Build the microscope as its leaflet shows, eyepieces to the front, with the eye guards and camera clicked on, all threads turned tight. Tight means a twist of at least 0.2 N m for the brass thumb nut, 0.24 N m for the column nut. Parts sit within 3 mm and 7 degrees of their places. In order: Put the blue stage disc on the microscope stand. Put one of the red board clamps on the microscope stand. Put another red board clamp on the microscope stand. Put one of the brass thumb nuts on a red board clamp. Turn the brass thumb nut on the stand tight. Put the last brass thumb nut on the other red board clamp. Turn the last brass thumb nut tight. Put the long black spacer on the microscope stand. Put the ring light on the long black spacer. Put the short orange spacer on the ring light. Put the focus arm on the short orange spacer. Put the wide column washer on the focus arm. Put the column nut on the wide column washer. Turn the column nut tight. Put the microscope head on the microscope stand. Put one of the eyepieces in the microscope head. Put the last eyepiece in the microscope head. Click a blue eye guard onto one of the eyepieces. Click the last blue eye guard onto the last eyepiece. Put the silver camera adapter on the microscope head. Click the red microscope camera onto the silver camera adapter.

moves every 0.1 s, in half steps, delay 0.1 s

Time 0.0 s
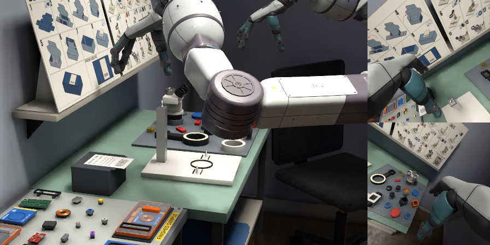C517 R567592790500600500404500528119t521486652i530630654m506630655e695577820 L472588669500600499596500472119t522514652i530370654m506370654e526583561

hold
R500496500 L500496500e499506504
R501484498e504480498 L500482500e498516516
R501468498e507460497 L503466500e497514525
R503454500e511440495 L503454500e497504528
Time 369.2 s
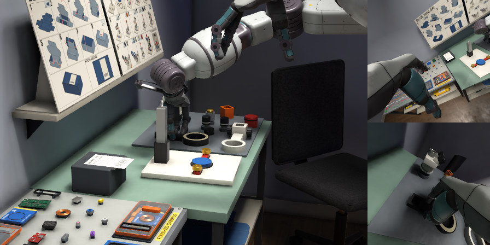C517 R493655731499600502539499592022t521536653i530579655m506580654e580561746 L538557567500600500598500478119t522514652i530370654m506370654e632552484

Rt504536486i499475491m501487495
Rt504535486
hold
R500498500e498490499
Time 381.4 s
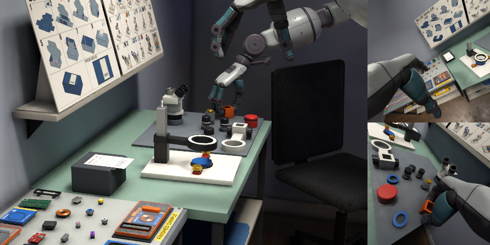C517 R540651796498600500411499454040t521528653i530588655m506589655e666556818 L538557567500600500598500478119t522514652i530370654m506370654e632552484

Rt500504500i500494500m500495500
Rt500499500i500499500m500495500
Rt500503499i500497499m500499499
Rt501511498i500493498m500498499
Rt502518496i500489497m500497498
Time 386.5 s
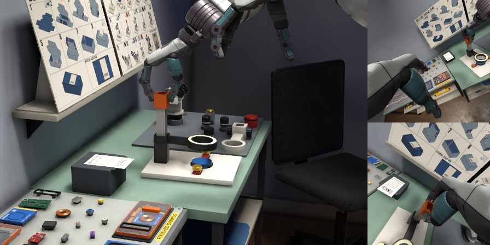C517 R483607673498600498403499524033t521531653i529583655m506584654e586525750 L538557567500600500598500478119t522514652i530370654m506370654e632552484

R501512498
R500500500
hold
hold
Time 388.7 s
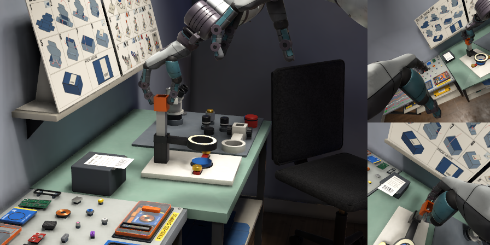C517 R483609673500600497403501525032t521530653i529583655m506584654e585527750 L538557567500600500598500478119t522514652i530370654m506370654e632552484

hold
hold
R501516498e498502496
R501536498500500503500e497510498
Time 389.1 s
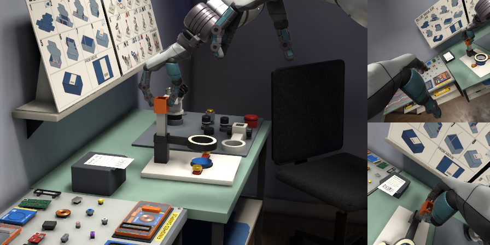C517 R483610673500600497403501525032t521530653i529583655m506584654e585527750 L538557567500600500598500478119t522514652i530370654m506370654e632552484

R500552497e492526497
R498554499e491530496
R500558500m500496499e491532499
R498548499e494522495
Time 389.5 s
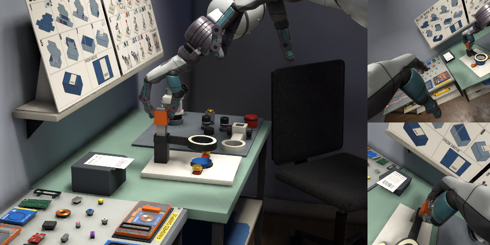C517 R483621672499600497403500525033t520530653i529583655m506584654e584531749 L538557567500600500598500478119t522514652i530370654m506370654e631552484

R500536500
R500526500
R500514500
hold
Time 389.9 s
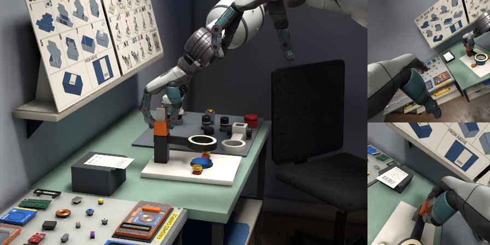C517 R483627672499600497403500525033t520530653i529583655m505584654e583535749 L538557567500600500598500478119t522514652i530370654m506370654e632552484

hold
Rt502514497i500490497m500496499
R498500499t501505499i500497499m500499500
R500498500t500499500i500501500m500501500
R500494500
R500484500i500501500m500501500
R499474502t500499500m500501500
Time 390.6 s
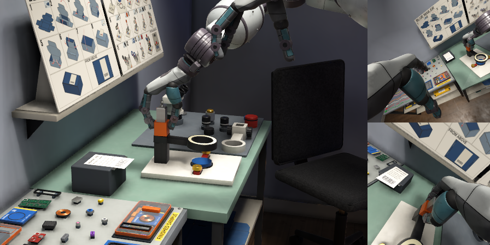C517 R483627672499600497403500525036t520528653i529584655m505586654e583536749 L537557567500600500598500478119t522514652i530370654m506370654e632552484

R500464507t500497500i500503500m500503500
R502462518t501494500i500508500m500506500e511474513
R513476537t501493500i500508500m500507500
R526494556t501497500m500504500
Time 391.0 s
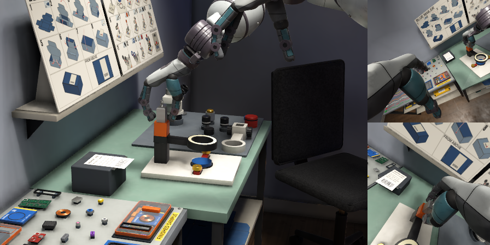C517 R483621674499600497403499525043t520525653i529588655m505589654e584532751 L537557567500600500598500478119t522514652i530370654m506370654e632552484

R546512573501500498500e536496566
R560512580e548488577
R578518583e557494585
R587520585e567498592
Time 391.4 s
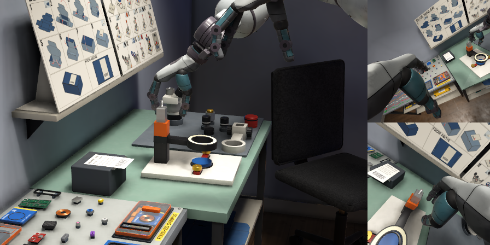C517 R491621687499600498403499525050t521522653i529593655m505593655e592530763 L537557567501600500598499478119t522514652i530370654m506370654e632552484

R594526585503500500500e571504590
R595526583e572506584
R598532580e578510583
R599532579501500498500e582508578
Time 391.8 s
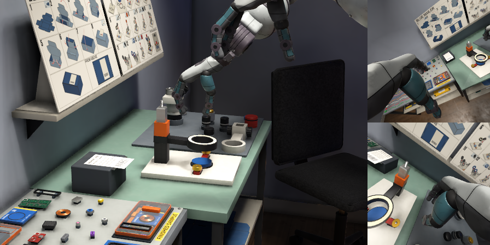C517 R510626704498600499403498525050t521522653i529593655m505593655e606531782 L538557567500600500598500478119t522514652i530370654m506370654e632552484

R601534572e580514570
R596532565e579518564
R589532554e573518555
R574528544501500498500
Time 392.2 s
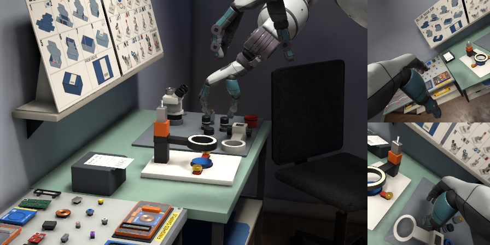C517 R530633719498600499403498525050t521522653i529593655m505593655e623534797 L538557567501600500598500478119t522514652i530370654m506370654e632552484

R557532527
R539532511e525532520
R519522501i501500500e510526510
Re502514504
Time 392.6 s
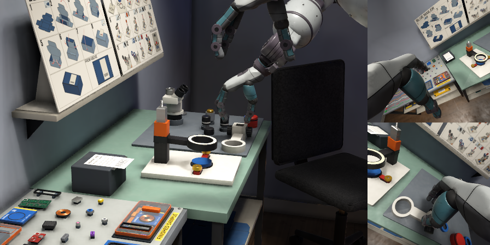C517 R542639726498600500403498524050t521522653i529593655m505593655e633538804 L538557567500600500598500478119t522514652i530370654m506370654e632552484

hold
hold
R503518500
R503538500
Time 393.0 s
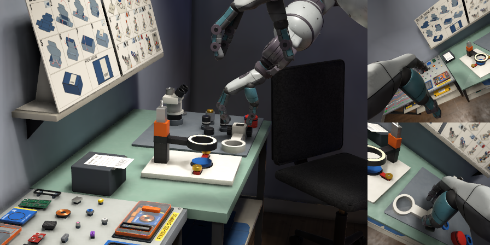C517 R543640726498600500403498525050t521522653i530593655m505593655e633540805 L537557567500600500598500478119t522514652i530370654m506370654e632552484

R501554498e485530494
R498556499502500501500e481528492
R499548502e488522496
R502536501e492520497
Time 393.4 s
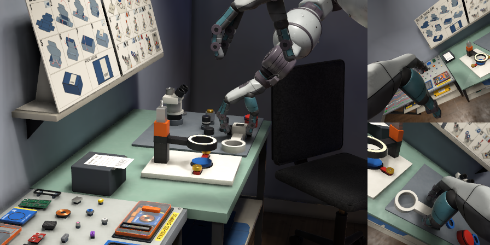C517 R543649726498600500403498525050t521522653i530593655m505593655e630545804 L537557567500600500598500478119t522514652i530370654m506370654e632552484

R503520500e497510500
hold
hold
hold
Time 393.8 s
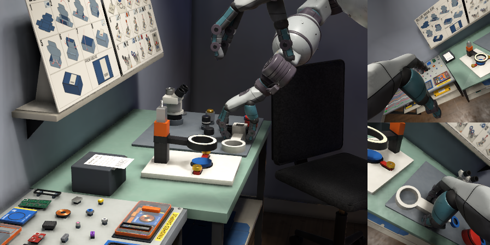C517 R544654726498600501403498524050t521522653i530593655m505593655e629548804 L538557567500600500598500478119t522514652i530370654m506370654e632552484

Rt500502500i500497500m501498500
Rt500505500i500494500m501495500
Rt500505500i500494500m500495500
Rt500505500i500494500m500495500
Rt500504500i500494500m500495500
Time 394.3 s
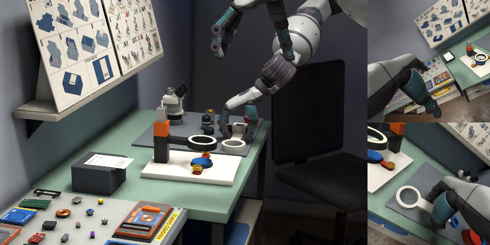C517 R543654726498600501403498524041t521527653i530587655m506588654e629548804 L538557567500600500598500478119t522514652i530370654m506370654e632552484

Rt500504500i500493500m500495500
Rt500504500i500493500m500495500
Rt500505500i500499500m500495500
R500500500t500500499i500501499m500495500
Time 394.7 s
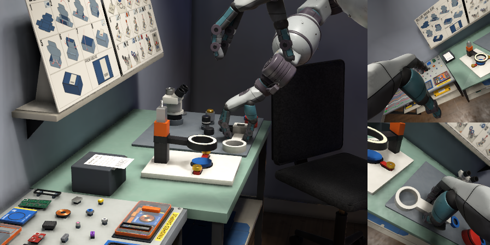C517 R543654726498600501403498524031t521531653i530581655m506583655e629548804 L537557567500600500598500478119t522514652i530370654m506370654e632552484

Rm500494500
Rt501509498i499492498m500497498
Rt502524494i499483496m500494497
Rt504537488i499476492m500491495
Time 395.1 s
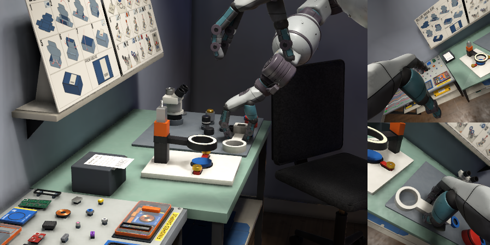C517 R543654726498600501403498524028t521531653i530579654m506580655e629548804 L538557567500600500598500478119t522514652i530370654m506370654e632552484

Rt503531491i500480494
Rt503527492i500482494m500492497
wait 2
R498488499
R495474496500498500500
R488456486500492500500t503529491i499480493
